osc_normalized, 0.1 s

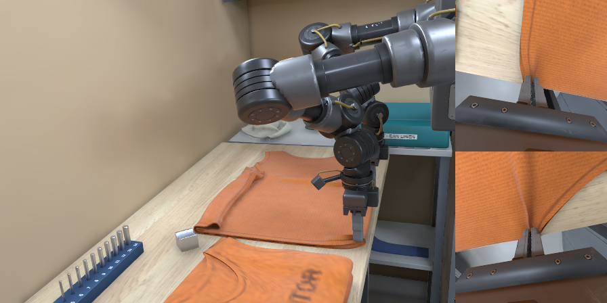R 272 -102 927, -3 0 -100, 0 -100 0, 4. L 273 200 928, -3 0 -100, 1 -100 0, 5. Base. Camera 160 1175 1470, 37 -87 -32, -93 -37 -8

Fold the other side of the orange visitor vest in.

[0.010, -0.001, 0.015, -0.002, 0.041, 0.000, 1.00, 0.006, -0.001, 0.018, -0.001, 0.041, 0.001, 0.96, 0.000, 0.000, 0.000]
